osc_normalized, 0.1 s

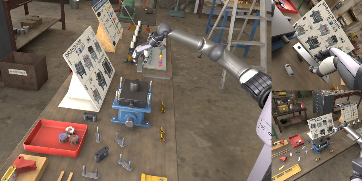R 497 -508 163, 0 0 -100, 96 -29 0, 19, tips 13 23 104, 20 55 105, 5 55 105, -8 36 46. Base. Camera 806 553 677, -23 -82 -52, -97 22 8

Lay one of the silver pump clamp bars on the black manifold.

[0.006, 0.031, 0.036, 0.001, 0.001, -0.112, 0.90, 0.000, 0.000, 0.000, 0.000, 0.000, 0.000, 0.000, 0.000, 0.000, 0.000, 0.000, 0.000, 0.000, 0.000, 0.000]
